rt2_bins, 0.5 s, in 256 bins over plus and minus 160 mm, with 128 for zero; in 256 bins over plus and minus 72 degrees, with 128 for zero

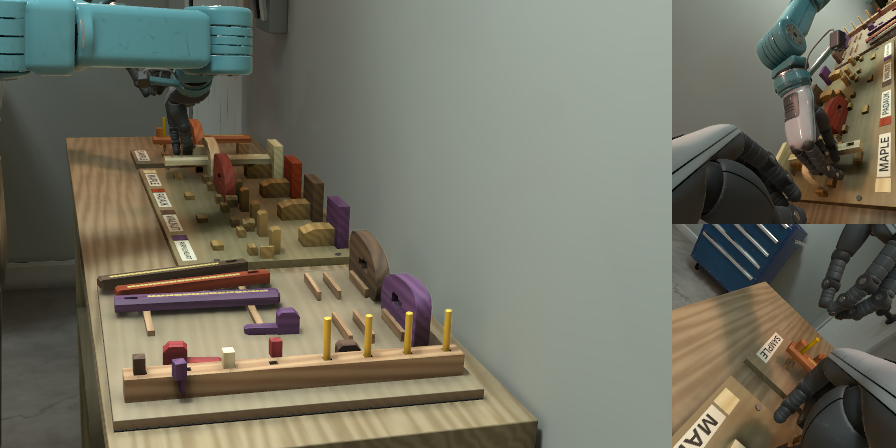R 573 66 53, 2 3 -100, 51 86 4, 6, tips 1 32 122, 15 64 126, 7 43 74. L 598 180 144, 7 -25 -96, -25 93 -26, 5, tips 15 -37 124, 21 -56 125, 4 -57 125. Base. Camera -463 -1272 424, 70 65 -28, 69 -73 4

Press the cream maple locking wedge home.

0 124 131 134 128 128 128 234 141 125 132 128 128 128 128 128 128 128 128 128 128 128 128 241 128 128 128 128 128 128 128 128 128 128 128 128
